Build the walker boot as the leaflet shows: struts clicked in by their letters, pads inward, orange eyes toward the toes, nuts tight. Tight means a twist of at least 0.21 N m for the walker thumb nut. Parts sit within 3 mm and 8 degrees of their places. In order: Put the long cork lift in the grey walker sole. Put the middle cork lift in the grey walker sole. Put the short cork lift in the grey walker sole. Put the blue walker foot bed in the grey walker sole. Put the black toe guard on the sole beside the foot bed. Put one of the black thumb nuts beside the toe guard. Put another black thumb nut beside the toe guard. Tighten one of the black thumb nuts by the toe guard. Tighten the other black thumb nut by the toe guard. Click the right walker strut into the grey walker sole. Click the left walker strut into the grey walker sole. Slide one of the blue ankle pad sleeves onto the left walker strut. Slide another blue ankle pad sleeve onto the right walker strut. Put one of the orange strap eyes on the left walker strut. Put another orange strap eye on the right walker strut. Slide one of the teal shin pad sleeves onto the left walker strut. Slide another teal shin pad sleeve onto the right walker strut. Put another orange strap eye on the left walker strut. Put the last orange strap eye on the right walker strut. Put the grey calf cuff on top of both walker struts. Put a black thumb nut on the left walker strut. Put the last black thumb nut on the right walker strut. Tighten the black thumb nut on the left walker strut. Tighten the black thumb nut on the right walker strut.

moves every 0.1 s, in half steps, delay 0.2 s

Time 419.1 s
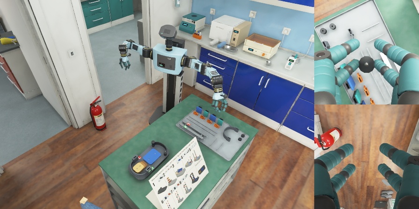C542 R412784708500600500576500435037t519474631i519527631m481527631r481473631e418755779 L611757521517587453406500466020t518518631i519482631m481481631r481519631e598734620

B508494505
B508494505
B508493506
B509493506
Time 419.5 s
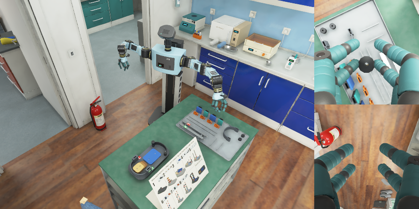C542 R409784705500600500577500436037t519474631i519527631m481527631r481473631e414755776 L611757521517587453406500465020t518518631i519482631m481481631r481519631e596734619

Lr500481493 B509493506
B509493505
B508493505
Lm500519492 B508493505
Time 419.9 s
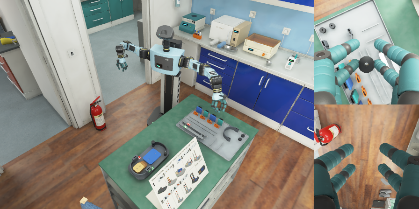C542 R405784701500600500578500438037t519474631i519527631m481527631r481473631e409755772 L610757520518587454407500463020t518518631i519482631m481481631r481519631e594734618

B508494506
B508495505
Lm500519492 B507495504
Lr500480492 B505495503
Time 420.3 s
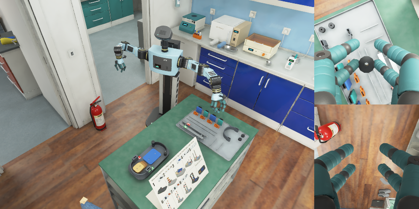C542 R402784697500600500579500439037t519474631i519527631m481527631r481473631e406755769 L609757520519587454407500462020t518518631i519482631m481481631r481519631e592734618

B504496503
B504497503
hold
B502499501
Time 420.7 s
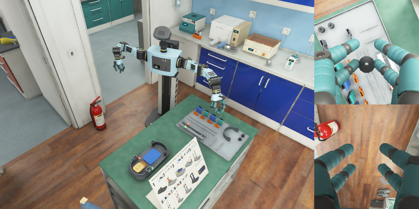C542 R399784695500600500580500440037t519474631i519527631m481527631r481473631e402755766 L608757519519587454408500461020t518518631i519482631m481481631r481519631e591734617

hold
hold
B501498501
B503497502
